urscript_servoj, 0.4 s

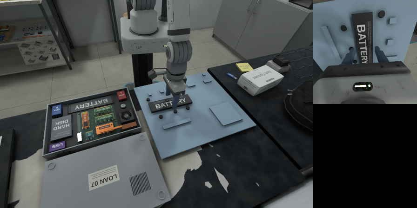R joints -8 38 119 0 23 89, 515 61 50, 0 0 -100, -99 -15 0, 62. Torso joints 486. Base. Camera 942 -93 536, -64 13 -76, 17 99 3
servoj([-0.1348, 0.6646, 2.0698, -0.0038, 0.4023, 1.5557])
rq_move(112)
set_torso([0.486])
set_base([0.000, 0.000, 0.0000])

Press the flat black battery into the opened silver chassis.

servoj([-0.1336, 0.6986, 2.0663, -0.0043, 0.3723, 1.5549])
set_base([0.000, 0.000, -0.0006])
